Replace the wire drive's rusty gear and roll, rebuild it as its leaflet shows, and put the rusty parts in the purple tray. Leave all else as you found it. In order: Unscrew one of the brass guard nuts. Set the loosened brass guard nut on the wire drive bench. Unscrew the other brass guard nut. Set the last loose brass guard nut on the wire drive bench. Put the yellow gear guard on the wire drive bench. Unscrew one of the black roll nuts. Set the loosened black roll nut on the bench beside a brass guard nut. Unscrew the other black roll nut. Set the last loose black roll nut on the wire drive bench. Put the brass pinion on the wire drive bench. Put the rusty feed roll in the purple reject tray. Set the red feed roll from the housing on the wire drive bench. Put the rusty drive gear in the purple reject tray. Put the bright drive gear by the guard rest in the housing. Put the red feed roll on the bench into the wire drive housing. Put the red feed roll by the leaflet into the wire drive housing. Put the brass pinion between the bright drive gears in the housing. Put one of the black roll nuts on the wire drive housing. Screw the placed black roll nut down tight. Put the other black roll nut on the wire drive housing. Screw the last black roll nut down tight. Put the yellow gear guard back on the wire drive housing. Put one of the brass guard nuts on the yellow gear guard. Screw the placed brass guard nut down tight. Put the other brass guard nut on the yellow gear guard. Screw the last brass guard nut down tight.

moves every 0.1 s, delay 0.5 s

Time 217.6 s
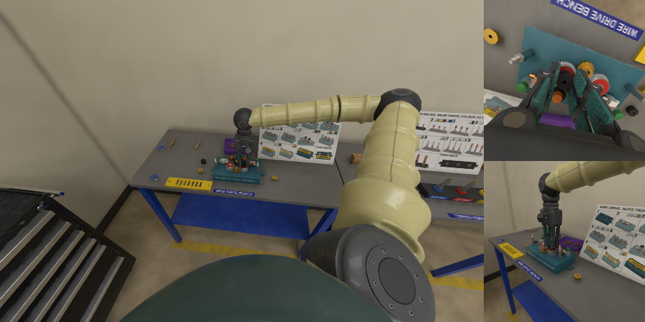C545 R502647403500600500404500527024e616563374 E465545

R500499499500539499500
R500499499500519500500
hold
hold
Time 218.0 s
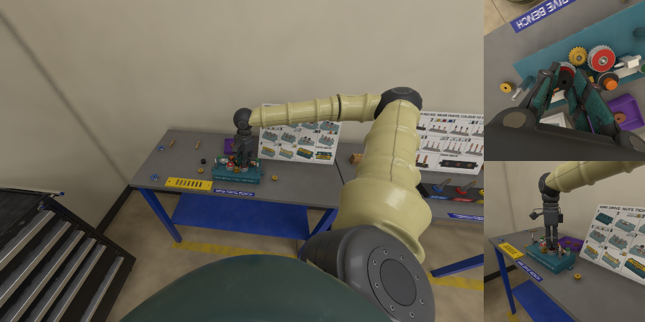C545 R502647403500600500449500586024e616563374 E465545

R500499499500498500514
R500499499500493500511
R500499499500476500500
R499500499499459500500
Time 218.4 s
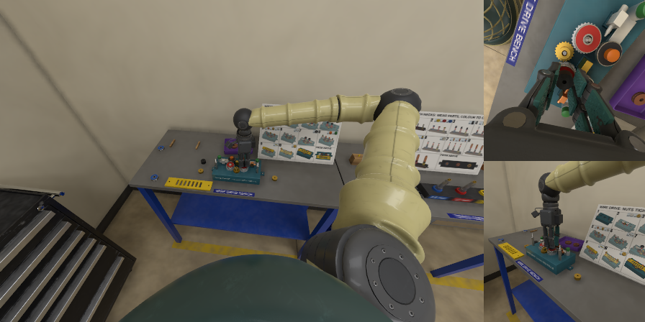C545 R502647403500600500492500600024e616564375 E465545

R499500500500452500500e500500500
R499499500500450500500
R500499499500450500500e500502500
R500499500500450500500
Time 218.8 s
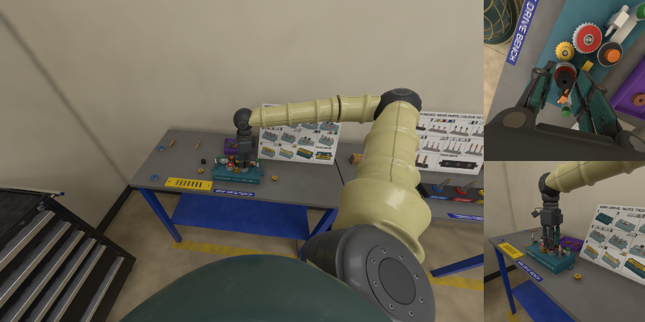C545 R502647403500600500483500598035e616564374 E465545

R500500500500450500500
R499499500500450500500
R499499499500451500500e501503500
R500500499500451500500
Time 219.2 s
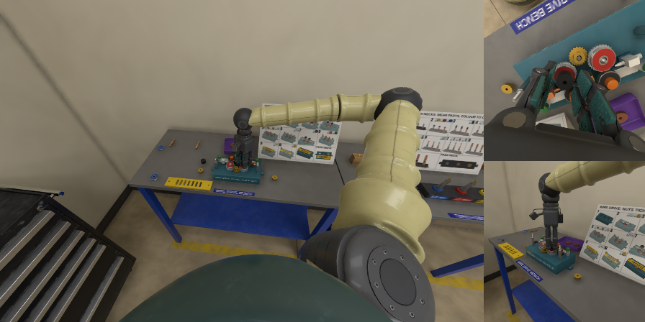C545 R502646403500600500422500563036e616563374 E465545

R500501499499451500500
R499500500500451500500
R499499500500450500500e500501500
R500499499500450500500
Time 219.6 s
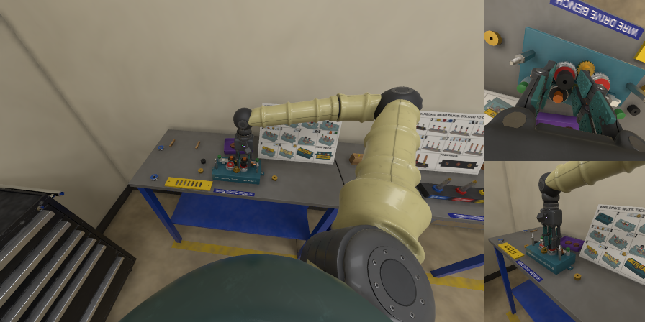C545 R502647403500600500400500492036e616563375 E465545

R500499499500450500500
R499499500500450501500
R499500499500450500500e501503500
R500500499500451500500
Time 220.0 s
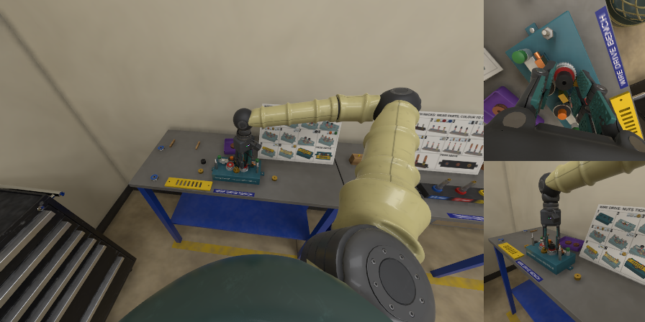C545 R502647403500600500432500427036e616564375 E465545

R500500500499451500500
R500499500500450500500
R499499499500450500500
R499499499500451501500e502502499
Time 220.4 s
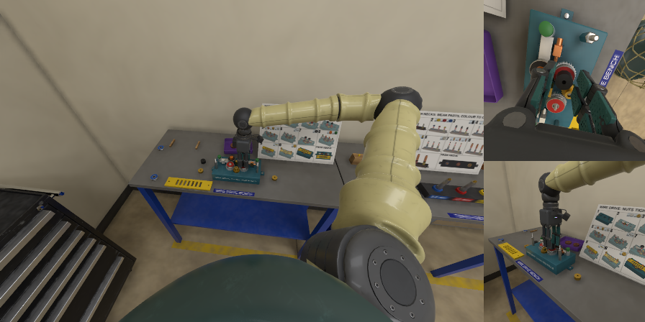C545 R502647403500600500502500400036e616563375 E465545

R500500500500451501500
R500500500500450500500
R499499500500450500500e498500501
R499499499500450500500
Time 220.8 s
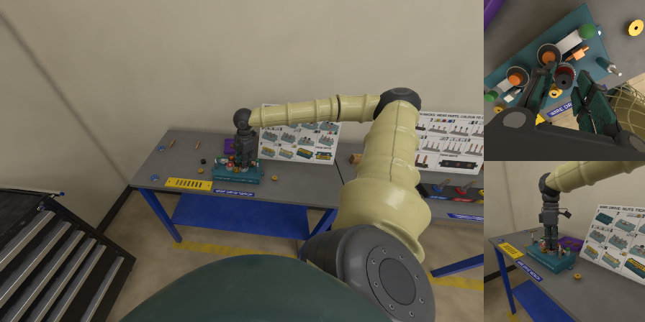C545 R502647403500600500569500428036e615563375 E465545

R500500499500450500500
R500499499500451500500e500501500
R499499500500459500483
R500500500500477500500
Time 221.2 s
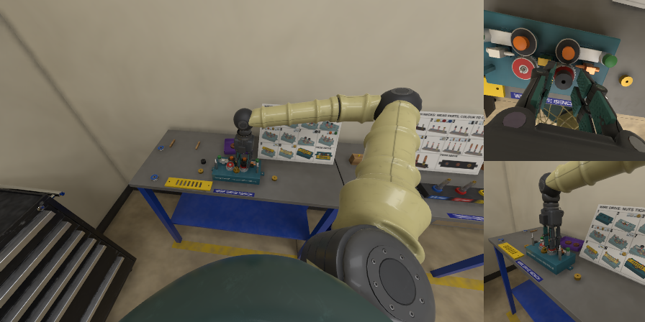C545 R502647403500600500600500494036e615563375 E465545

R500500500500501500500
R500500499500527500500
R500500499500545500500
R500500499500551500493e502502499
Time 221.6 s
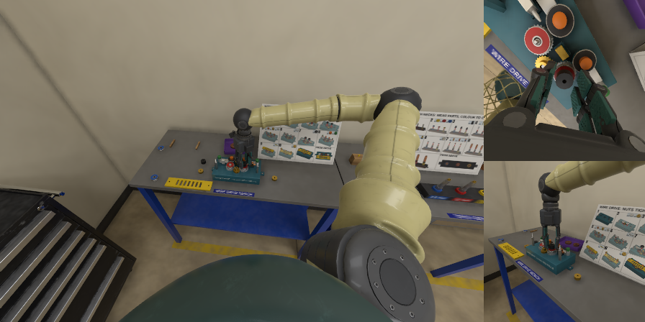C545 R502647403500600500578500563035e616563375 E465545

R500500499500551500500
R500499499500550500504
R500499499500550499500e501500500
R500499499500551499500
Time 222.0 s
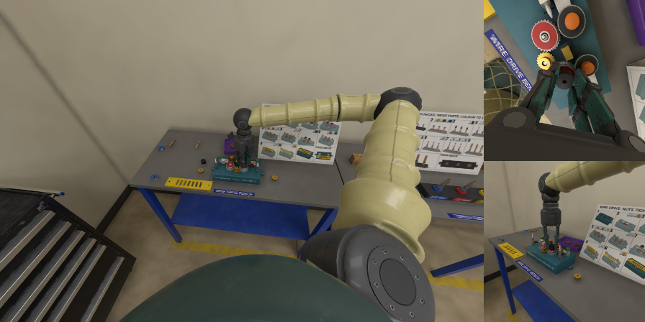C545 R502647403500600500586500551025e616563375 E465545

R500499499500550500500
R500499499500550499500e501501500
R500499499500551499500
R500499499500551499500
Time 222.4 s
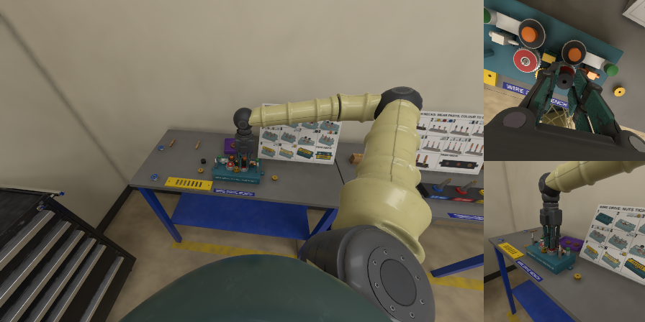C545 R502647403500600500597500477024e616563374 E465545

R500499499500550499500e499501501
R501499499500550499500
R501499499500550499500
R501499499500551499500
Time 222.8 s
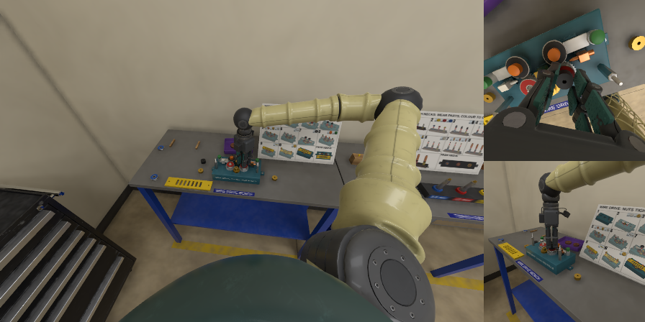C545 R502647403500600500554500416025e616563374 E465545

R500499499500551499500e501500500
R500499499500550499500
R500499499500550499500
R500499498500550499500e501502500
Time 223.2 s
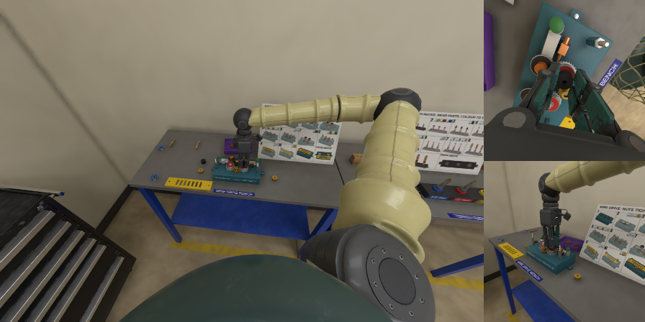C545 R502647403500600500481500402025e616563374 E465545

R500499498500551499500
R500499498500551499500
R500499498500551499500
R500499498500550499500e501501500
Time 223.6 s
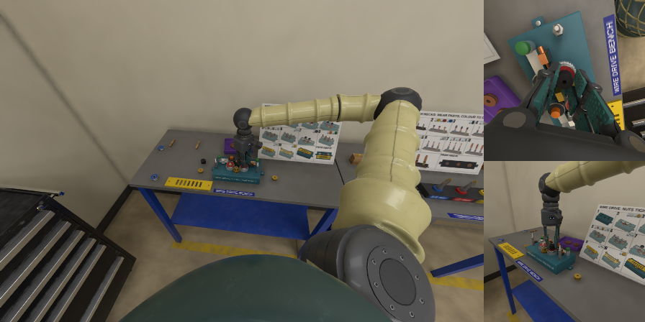C545 R502647403500600500419500442025e616563374 E465545

R500499498500551500500
R500499499500552500500
R500499499500552500500
R500499499500552499500e501501500
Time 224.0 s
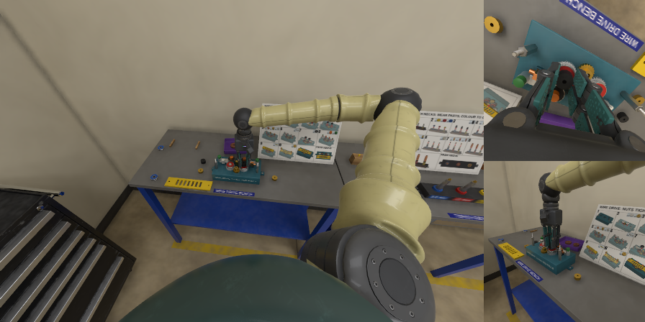C545 R502647403500600500401500514025e616563374 E465545

R500499499500550500500
R500499499499535500500
R500499499499516500500
hold
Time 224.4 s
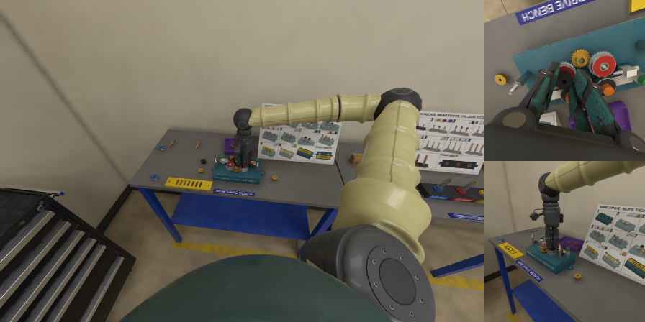C545 R502647403500600500437500578025e616563375 E465545

hold
R500499499500501500515
hold
hold
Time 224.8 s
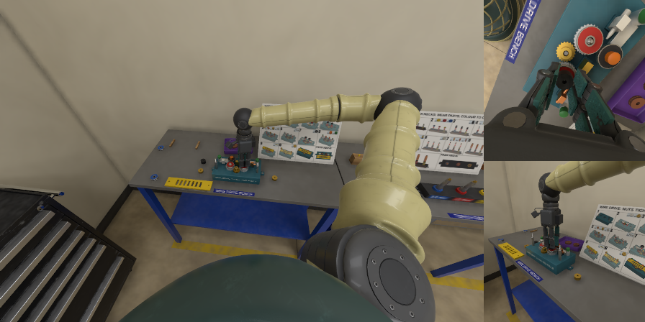C545 R502647403500600500490500600025e616563374 E465545

hold
R499497500500499500500
R498490500500496500500
R494483501500490500500
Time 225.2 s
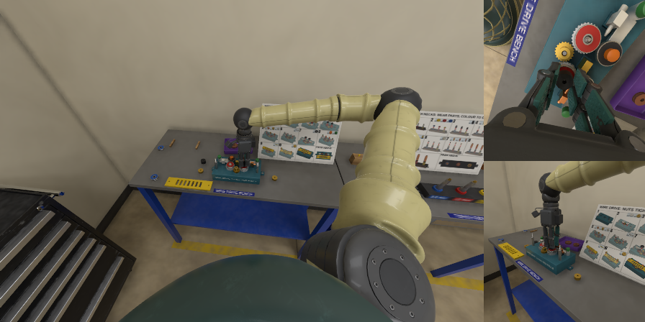C545 R502647403500600500491500600033e616563374 E465545

R485481505500477500500e486493508
R474482510500465500500e477491514
R465485514500456500500e466488519
R460487516500452500500e463487520
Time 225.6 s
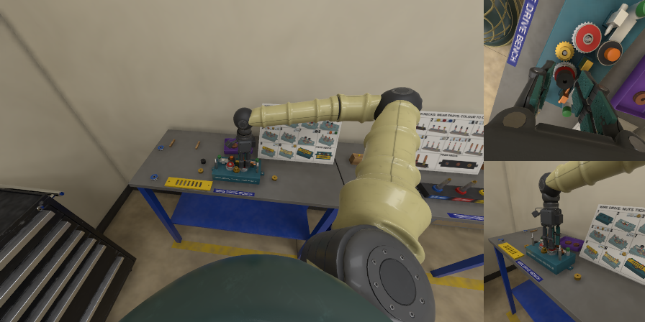C545 R502646403500600500490500600040e616563374 E465545

R458489515500451500500e459489520
R458492516500450500504e460491518
R458497516500450501500e458495517
R458500516501451501500e460497515
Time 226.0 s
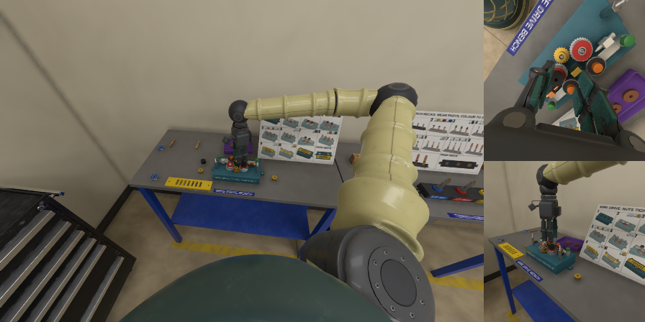C545 R494638406500600499452500588040e607559380 E465545

R458504516501450501500e459499514
R459510516500450501500e459504513
R461517515500451501500e459509512
R465523514501451501500e462512510
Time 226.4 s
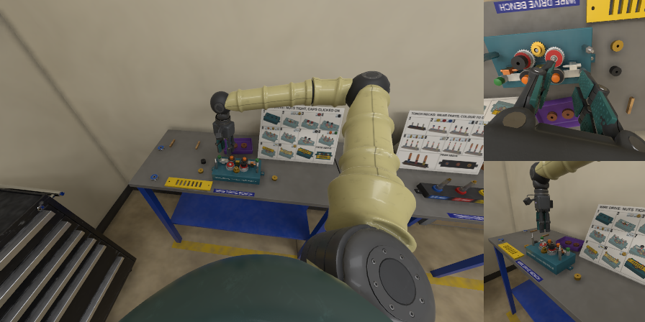C545 R476634414501600499405501532044e588555388 E465545

R472530511501451501500e468516508
R480534507500454501500e476518506
R488533504500460501500e484517504
R494527503501469501500e492512502
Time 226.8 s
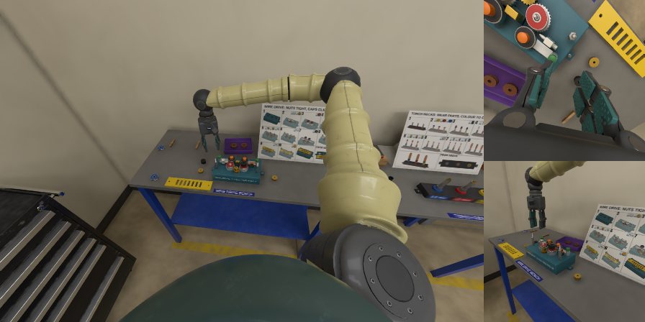C545 R458637421500600499409500458044e570556394 E465545

R499520501501478501500e498510501
R500512500501486501500
R500506499
R500501499
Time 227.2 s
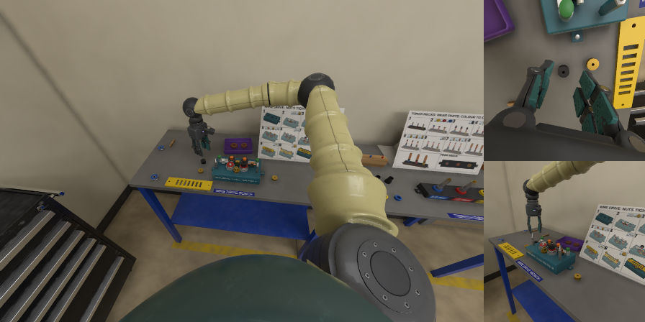C545 R447650425501600499458499409044e558563397 E465545

R500499499500500500500
hold
hold
R500508500
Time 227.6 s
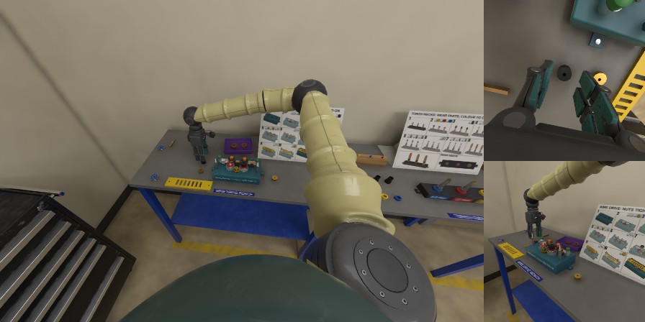C545 R446658426500600500487500401044e557566397 E465545

R500515500
R500517500
R499513500500500500474
R499507499
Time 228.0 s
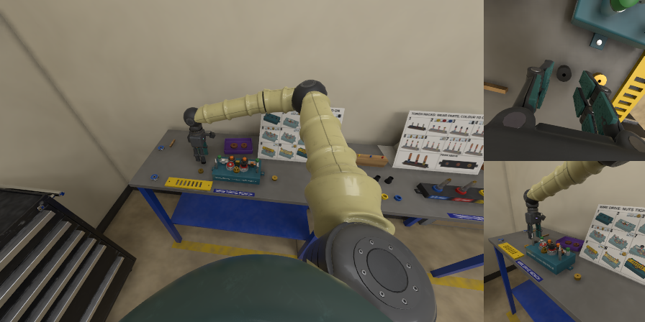C545 R446658426500600500487500401044e557566397 E465545

hold
hold
hold
R500500499500500500492
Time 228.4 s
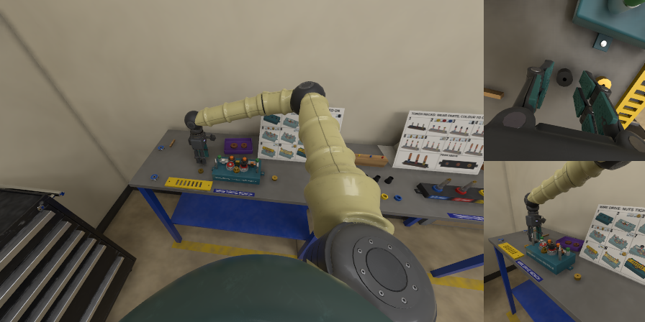C545 R446664426500600500487500401044e556568398 E465545

hold
hold
hold
R500489500e502500500
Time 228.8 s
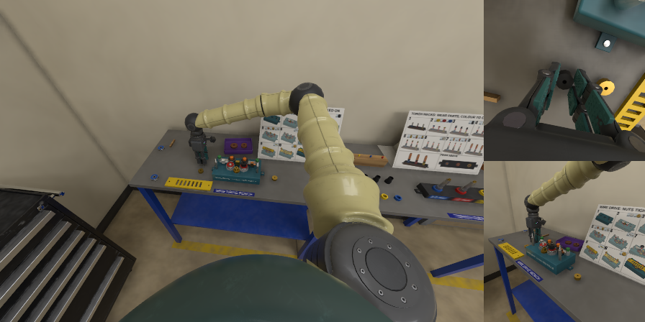C545 R446665426500600500487500401025e555568398 E465545

R500479500500498500500
R500471499500488500500
R501469498500476500500
R505466498500463500500e513487497
R510465495500454500500e516492497
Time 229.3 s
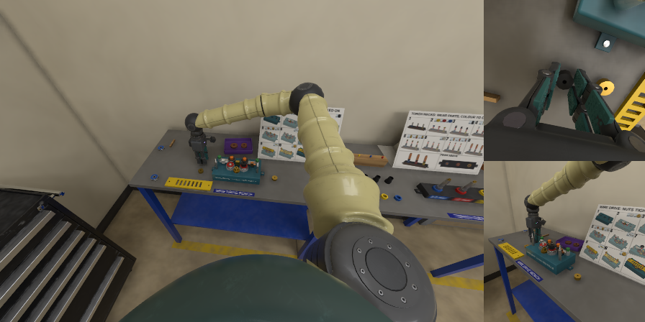C545 R446665426500600500487500401025e556568398 E465545

R516466492500450500500e523490495
R520470489500449500500e526489494
R525475486499448500500e530493493
R528480485499449500500e532495492
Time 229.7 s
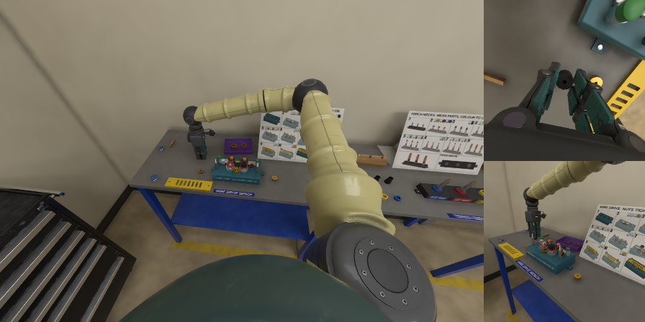C545 R447653426500600500512500401025e560563397 E465545

R531487484499450500500e533499491
R533491483500449500500e534502490
R533496482500449499500e536505489
R533501482499449499500e535505488
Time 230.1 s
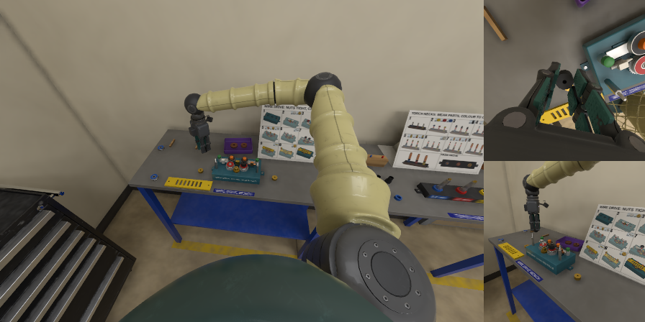C545 R454638422500600501577501437025e571559394 E465545

R533507482499449500500e534507487
R531510483499451500500e532508487
R525514486500457500500e523510490
R517516490500464500500
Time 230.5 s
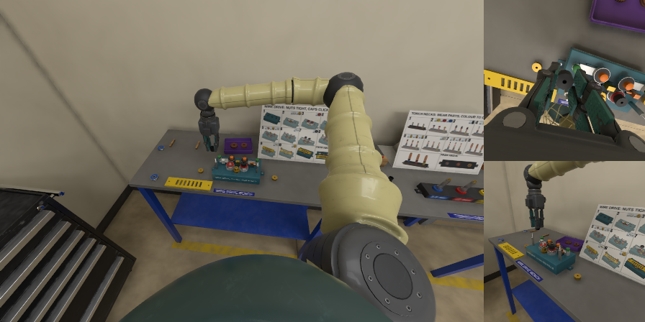C545 R468633415499600501600501508025e586559390 E465545

R509514494500474499500
R504511497500483499500
R501505499500491500500
hold
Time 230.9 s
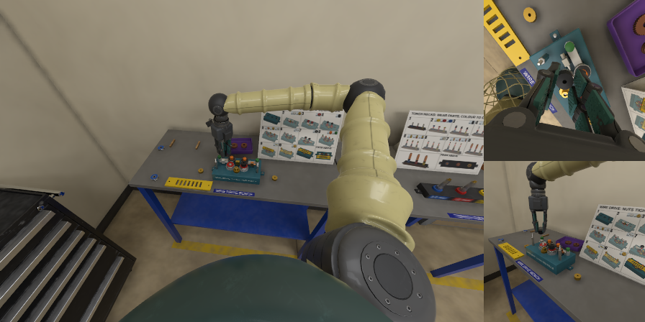C545 R481636407500600500568500574025e599563384 E465545

hold
hold
R499501500
R499502500
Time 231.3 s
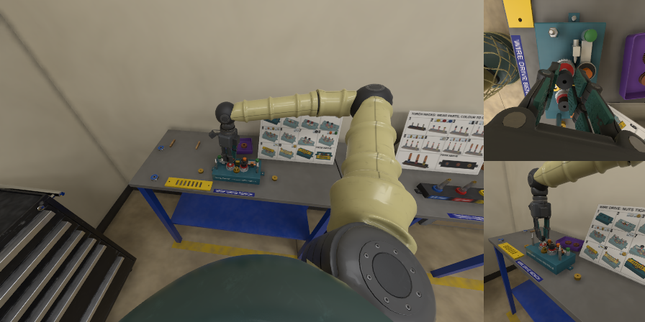C545 R485643405500600500538500592025e601564383 E465545

R500505499
R500508499
R500509499
R499508500
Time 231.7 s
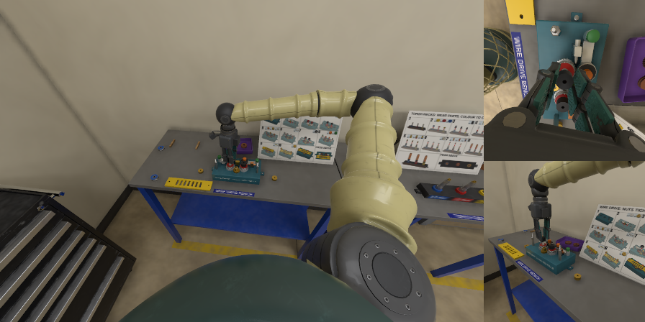C545 R485643405500600500538500593025e601564383 E465545

hold
hold
R500502500500522500500e500505500
R500502500500543500500
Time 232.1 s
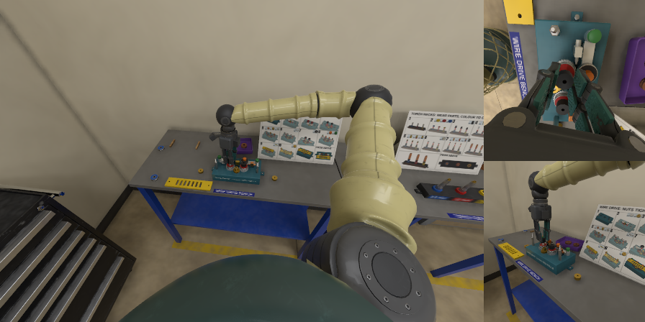C545 R485645405500600500538500593025e601565384 E465545

R500502500500551500500
R500502500500553500500e500502500
R500502500500553500500
R500502500500553500500
